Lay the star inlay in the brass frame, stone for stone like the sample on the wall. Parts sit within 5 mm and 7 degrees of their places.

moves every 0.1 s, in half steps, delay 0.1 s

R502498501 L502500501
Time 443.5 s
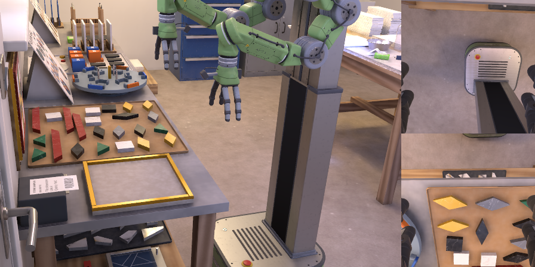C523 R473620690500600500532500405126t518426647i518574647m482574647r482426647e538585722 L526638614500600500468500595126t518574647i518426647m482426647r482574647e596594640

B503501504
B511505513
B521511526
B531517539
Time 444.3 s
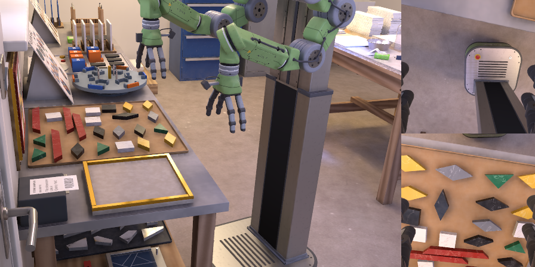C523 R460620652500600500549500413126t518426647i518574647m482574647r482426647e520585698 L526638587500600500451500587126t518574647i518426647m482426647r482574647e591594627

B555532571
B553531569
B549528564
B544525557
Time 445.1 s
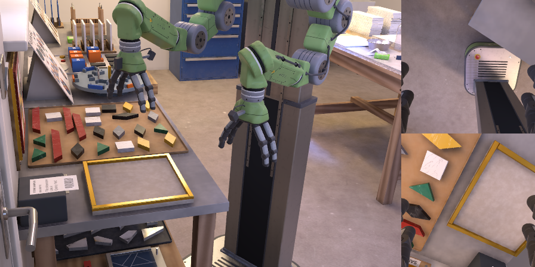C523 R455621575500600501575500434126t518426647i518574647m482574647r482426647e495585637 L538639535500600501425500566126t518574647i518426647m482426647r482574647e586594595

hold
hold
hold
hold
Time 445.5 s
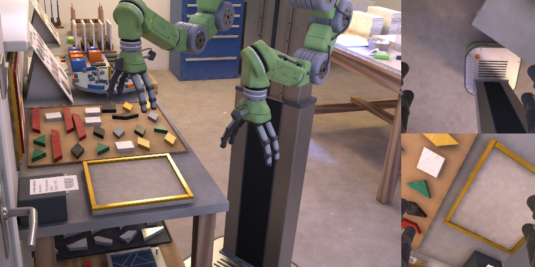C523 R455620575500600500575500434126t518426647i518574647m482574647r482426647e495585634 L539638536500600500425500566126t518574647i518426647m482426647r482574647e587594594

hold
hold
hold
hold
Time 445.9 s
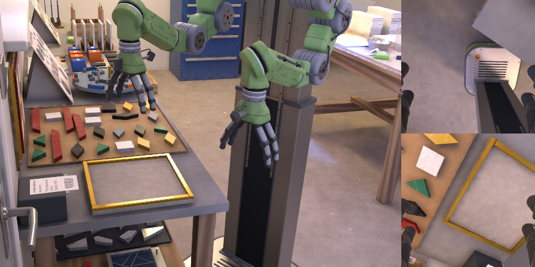C523 R454621574500600500575500434126t518426647i518574647m482574647r482426647e494585634 L539638535500600500425500566126t518574647i518426647m482426647r482574647e586594593

hold
hold
hold
hold
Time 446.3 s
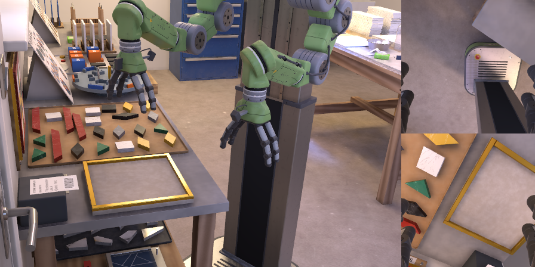C523 R455620574500600500575500434126t518426647i518574647m482574647r482426647e494585634 L539638536500600500425500566126t518574647i518426647m482426647r482574647e586594593

hold
hold
hold
hold
hold
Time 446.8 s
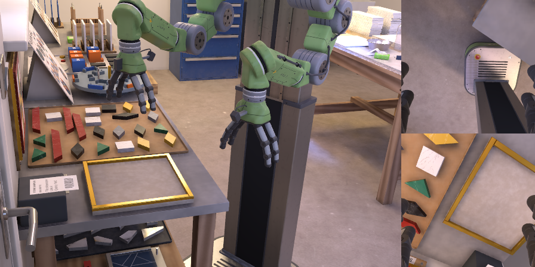C523 R455620574500600500575500434126t518426647i518574647m482574647r482426647e494585634 L539638535500600500425500566126t518574647i518426647m482426647r482574647e586594593

hold
R492506508500496500500t500502500i500498500m500498500r500502500
R480514518500490500500t500508500i500492500m500492500r500508500
R461528533500482500500t500512500i500488500m500488500r500512500
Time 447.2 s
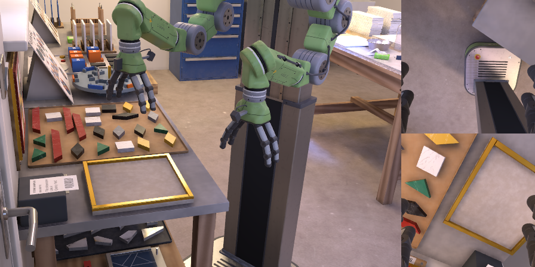C523 R453621575500600500577500436126t518427647i518572647m482572647r482428647e494586634 L539638535500600500425500566126t518574647i518426647m482426647r482574647e586594593

R442540548500474500500t500511500i500489500m500489500r500511500
R429548562500468500500t500508500i500489500m500489500r500511500
R423550569498464500500t500506500i500489500m500489500r500511500
R424550575499462502500t500505500i500489500m500489500r500511500
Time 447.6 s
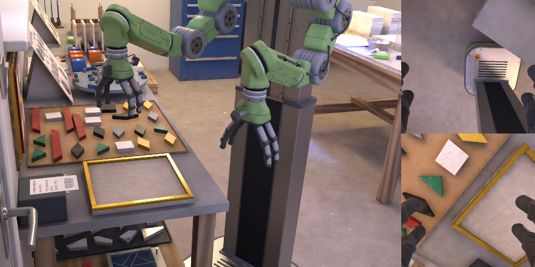C523 R443629584501600500586499450104t518440647i518560647m482560647r482440647e493590637 L539638535500600500425500566126t518574647i518426647m482426647r482574647e586594593

R429550576500460502500t500505500i500489500m500489500r500511500
R433542577500460502500t500507500i500489497m500489497r500511497
R437530578500460502500t500508499i500489492m500489492r500511492
R442516581500460502500t500509500i500488487m500488487r500512487
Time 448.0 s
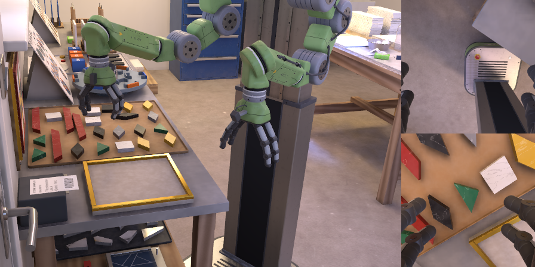C523 R427639599501600499597499477083t518447647i518546647m482546647r482454647e490594640 L539638535500600500425500566126t518574647i518426647m482426647r482574647e586594593

R449506583500462502500t500509496i500489486m500489486r500511486
R453502584500462502500t500509493i500489491m500489491r500511491
R457498583500462502500t500509490i500490496m500490496r500510496
R464498577500464502500t500511487i500497499m500497499r500503499
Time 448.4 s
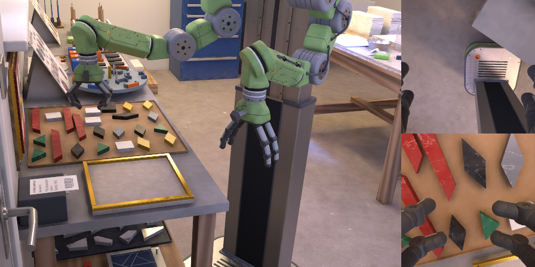C523 R415642617501600499600499506056t518459643i518531632m482531632r482469632e486592642 L539638535500600500425500566126t518574647i518426647m482426647r482574647e586594593

R471498565500470502500t500510491i500496500m500496500r500504500
R481498546502478501500t500508495
R489498530502486501500t500506499i500497500m500497500r500503500
R497498513t500501501i500499499m500499499r500501499
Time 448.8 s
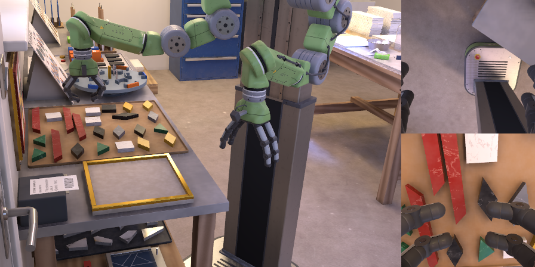C523 R408642631501600499596499528038t518471631i518525631m482525631r482475631e483590645 L539638535500600500425500566126t518574647i518426647m482426647r482574647e586594593

Ri500492497m500492497r500508497
Rt500503499i500499500m500499500r500501500
Ri500501501m500501501r500499501
hold
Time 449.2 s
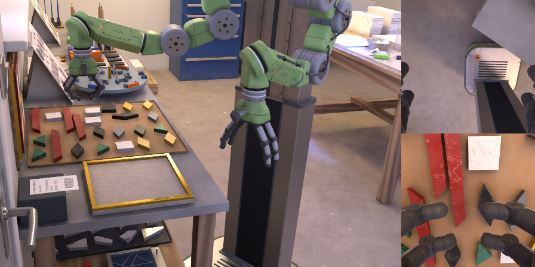C523 R408642632501600500595500530031t518473632i518520629m482520629r482480629e483590645 L539638535500600500425500566126t518574647i518426647m482426647r482574647e586594593

hold
R502498501i500501500m500501500r500499500
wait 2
R499506494
R494516483
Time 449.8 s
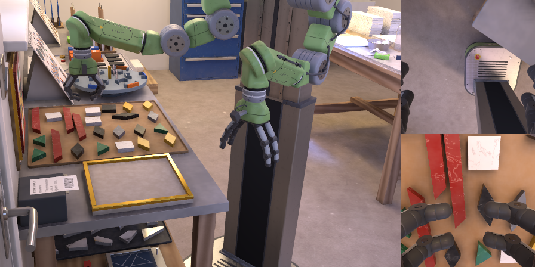C523 R408642632500600500595500530031t518477630i518524631m482524631r482476631e483590645 L539638535500600500425500566126t518574647i518426647m482426647r482574647e586594593

R486528469e483504490
R477536452
R469546436
R462556423
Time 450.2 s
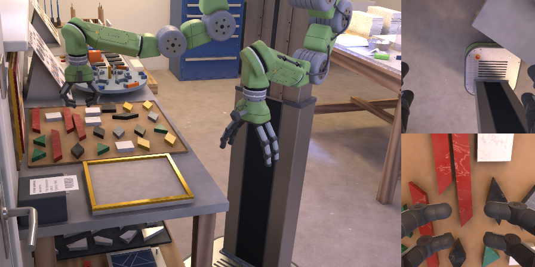C523 R404647626501600500595499530031t518477630i518524631m482524631r482476631e479591643 L539638535500600500425500566126t518574647i518426647m482426647r482574647e586594593

R460558415499498502500
R460552417
R465542428
R473532443
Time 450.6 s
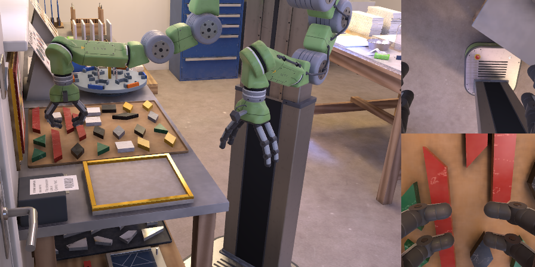C523 R396659609501600501595499531031t518477630i518524631m482524631r482476631e468594635 L539638535500600500425500566126t518574647i518426647m482426647r482574647e586594593

R484522461
R492512477
R498504490
hold
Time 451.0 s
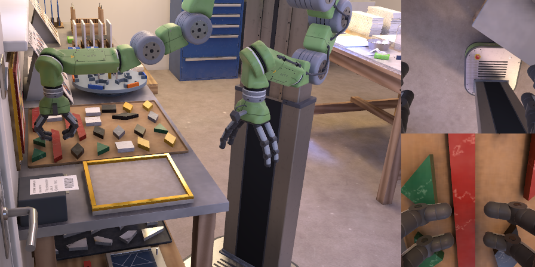C523 R391665600501600500595499531031t518477630i518524631m482524631r482476631e461594630 L539638535500600500425500566126t518574647i518426647m482426647r482574647e586594593

hold
hold
R502506500
R501514498
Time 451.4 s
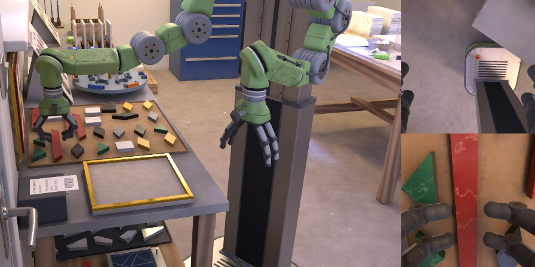C523 R391665599500600500595500531031t518477630i518524631m482524631r482476631e461594630 L539638535500600500425500566126t518574647i518426647m482426647r482574647e586594593

R501516498
R502514500
R502508500
R502504500
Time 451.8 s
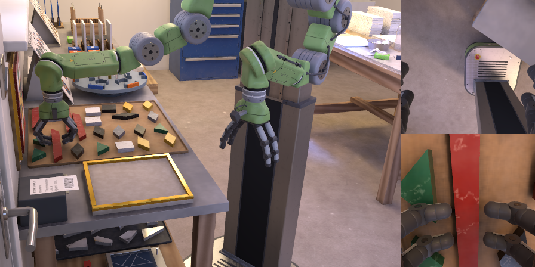C523 R391669599500600500595500531031t518477630i518524631m482524631r482476631e461594630 L539638535500600500425500566126t518574647i518426647m482426647r482574647e586594593

hold
hold
R502498501t500503500i500497500m500497500r500503500
Rt500505500i500495500m500495500r500505500
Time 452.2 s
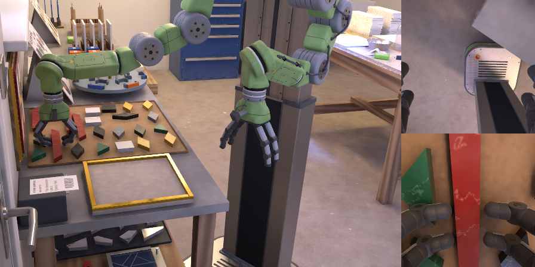C523 R391669599500600500595500531031t518477630i518524631m482524631r482476631e461595629 L539638535500600500425500566126t518574647i518426647m482426647r482574647e586594593

Ri500495500m500495500r500505500
Rt500503500i500495500m500495500r500505500
Rt500497500i500495500m500495500r500505500
Ri500498500m500495500r500501500
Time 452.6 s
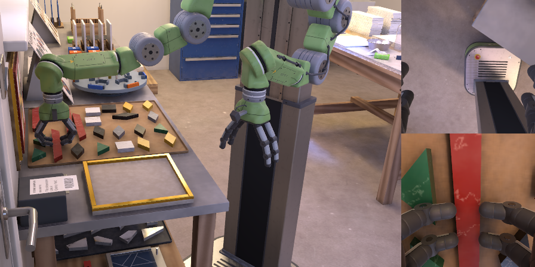C523 R391669599500600500595500531021t518481631i518518631m482518631r482481631e461595630 L539638535500600500425500566126t518574647i518426647m482426647r482574647e586594593

Rt500501499i500496498m500496498r500505498
Ri500495497m500495497r500506497
Rr500506497
Rt500502499
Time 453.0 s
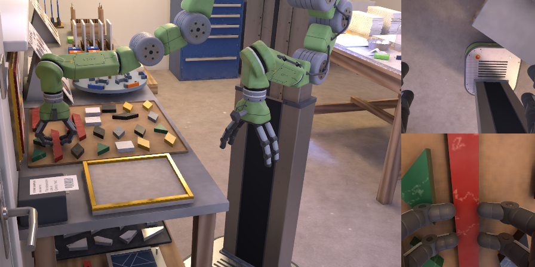C523 R391669599500600500595500531020t518481630i518517630m482517631r482482631e461595630 L539638535500600500425500566126t518574647i518426647m482426647r482574647e586594593

Ri500495497m500494497r500507497
R502492501t500503499i500494497
R502480501t500503498i500493496m500493496r500509496
R503460497t500504498i500492496m500492496r500510495
R508448490m500491495
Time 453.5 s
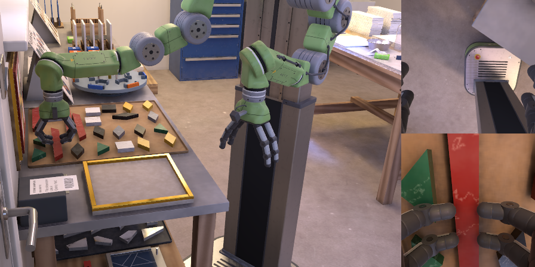C523 R391667599500600500595500531020t518481630i518517630m482517631r482482631e461594630 L539638535500600500425500566126t518574647i518426647m482426647r482574647e586594593

R521454476t500505497i500491495m500490495r500511494
R533468459t500506497i500490495m500489494r500512494
R546484439i500489494r500513493
R556494422m500488494
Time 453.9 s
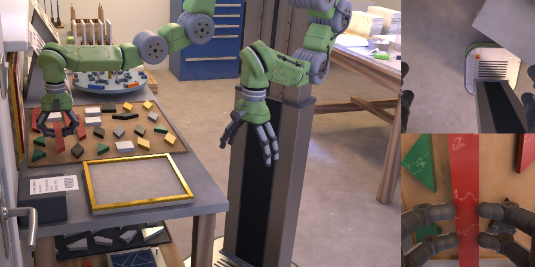C523 R396659592500600500595500531020t518481630i518517630m482517631r482482631e464593628 L539638536500600500425500566126t518574647i518426647m482426647r482574647e586594593

R564498413
R568498410t500507496
R567496408
R567496408
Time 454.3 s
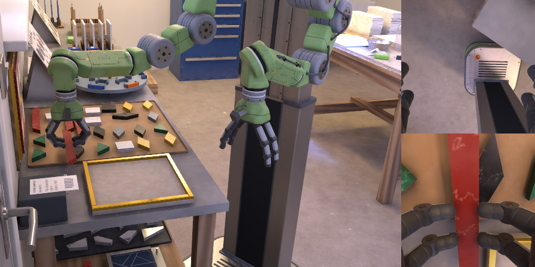C523 R411659571500600500595500531020t518481630i518517630m482517631r482482631e470594620 L539638535500600500425500566126t518574647i518426647m482426647r482574647e586594593

R568498410
R568496410
R568496410
R564498411e510484450
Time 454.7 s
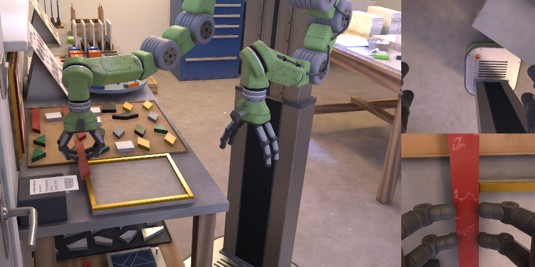C523 R423659553500600500595500531020t518481630i518517630m482517631r482482631e473594614 L539638535500600500425500566126t518574647i518426647m482426647r482574647e586594593

R557500423e508482452
R546504439
R533508459
R521508476
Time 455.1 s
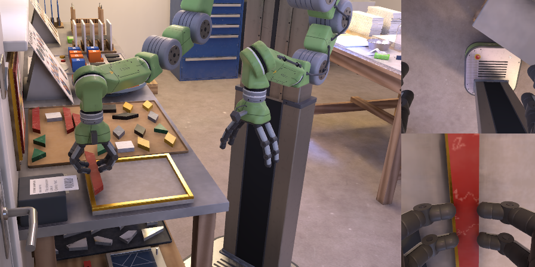C523 R435660538500600501595500531020t518481630i518517630m482517631r482482631e475591604 L539638535500600500425500566126t518574647i518426647m482426647r482574647e586594593

R510504489
hold
hold
hold
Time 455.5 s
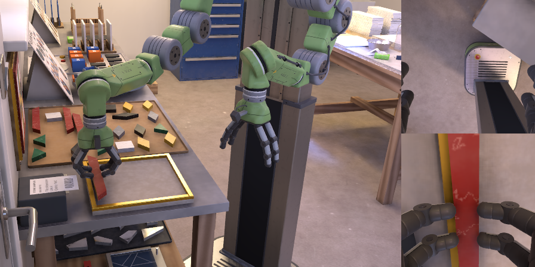C523 R436661535500600500595500531020t518481630i518517630m482517631r482482631e476590601 L539638535500600500425500566126t518574647i518426647m482426647r482574647e586594593

hold
hold
R499496504
hold
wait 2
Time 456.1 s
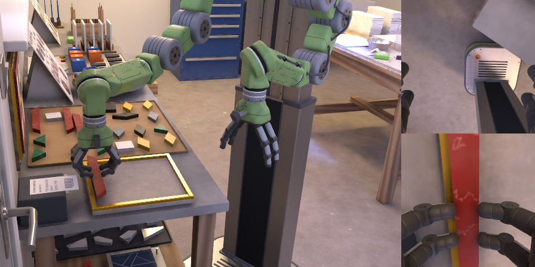C523 R436661535500600500595500531020t518481630i518517630m482517631r482482631e476590602 L539638535500600500425500566126t518574647i518426647m482426647r482574647e586594593

R500500502498502500500
R500502502498504500500
R500508502499502502500
R500510500
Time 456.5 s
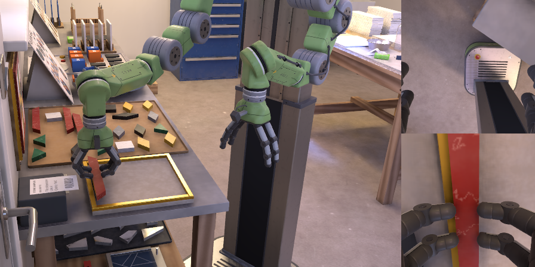C523 R436662536500600499596501529020t518481630i518517630m482517631r482482631e476591602 L539638535500600500425500566126t518574647i518426647m482426647r482574647e586594593

R502514501
R500514502
R500510502
R500506502t500505497i500491496m500491495r500510495
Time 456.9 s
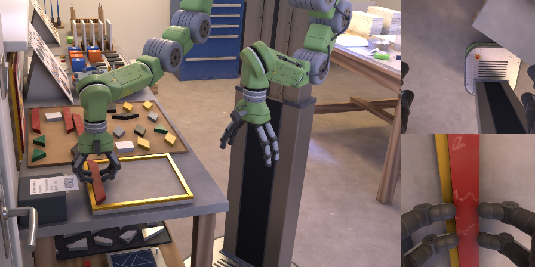C523 R436665535499600499596501530020t518481629i518517630m482517631r482482631e476592602 L539638535500600500425500566126t518574647i518426647m482426647r482574647e586594593

Rt500502500i500497499m500497499r500504499
Rt500499500i500501500m500501500r500499500
Rt500498500
Rt500497500i500503500m500503500r500497500
Ri500504500m500505500r500497500
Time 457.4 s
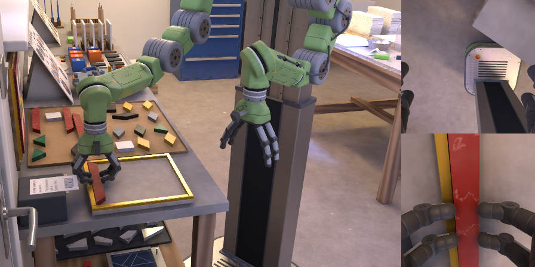C523 R436666535499600499596501530021t518481630i518517630m482517631r482481631e476592602 L539638535500600500425500566126t518574647i518426647m482426647r482574647e586594593

Rm500504500
hold
hold
Ri500501500
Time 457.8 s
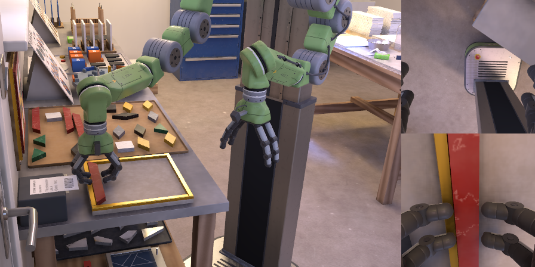C523 R436666535499600499596501530027t518478630i518522630m482522631r482478631e476592602 L539638535500600500425500566126t518574647i518426647m482426647r482574647e586594593

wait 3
R501490504
R501482506500502500500
R498476517500504500500
R494476534500506500500t500498501i500503500m500503500r500497500
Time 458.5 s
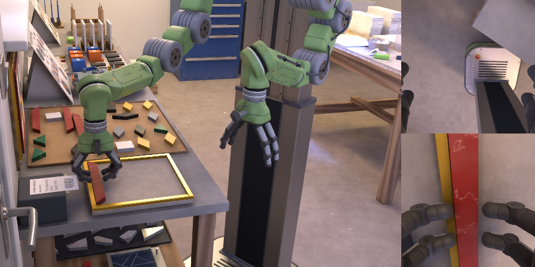C523 R436664536499600499596501529028t518478630i518522630m482522631r482478631e476592602 L539638535500600500425500566126t518574647i518426647m482426647r482574647e586594593

R488484557500510500500t500492501i500508500m500508500r500491500
R483494577500514498500t500489502i500511502m500511501r500489501
R479498596500518498500
R478500607502520500500i500505501m500505501
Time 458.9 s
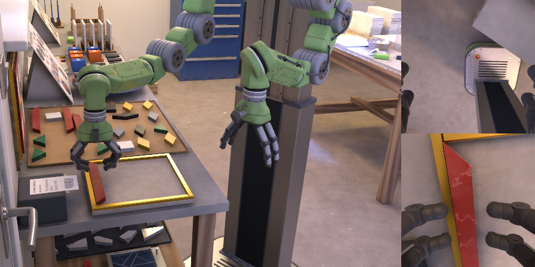C523 R433661546499600498598501522041t518471631i518528631m482528631r482472631e478595611 L539638535500600500425500566126t518574647i518426647m482426647r482574647e586594593

R476500609502520500500t500499500
R476500609502522500500
R476500609502522500500
R476500609502522500500
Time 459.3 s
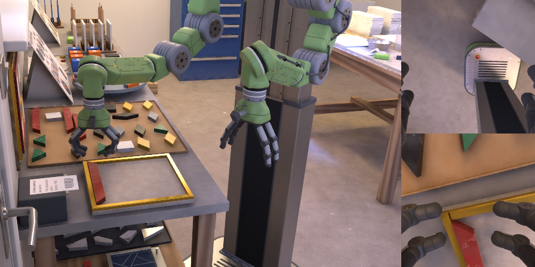C523 R428661569499600498600501507050t518467632i518533632m482533632r482467632e482600626 L539638535500600500425500566126t518574647i518426647m482426647r482574647e586594593

R475500610502522500500
R475500610502520500500
R476500609502520500500e518496539 Le500502500
R476500609502522500500
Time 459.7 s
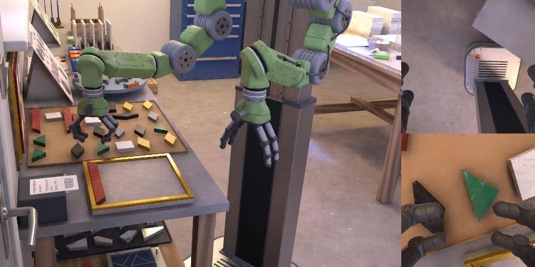C523 R423661593500600498600500491050t518467632i518533632m482533632r482467632e487602637 L539638535500600500425500566126t518574647i518426647m482426647r482574647e586594593

R477500611502522500500
R477502611502520500500
R476500609502520500500
R476500609502522500500
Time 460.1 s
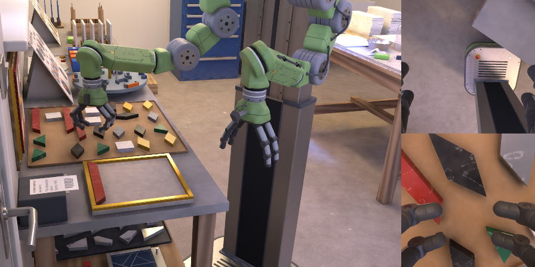C523 R418661616500600498597500476050t518467632i518533632m482533632r482467632e490601643 L539638535500600500425500566126t518574647i518426647m482426647r482574647e586594593

R476500607502522501500
R475502605502520501500
R479510594502518500500
R484518576502514500500
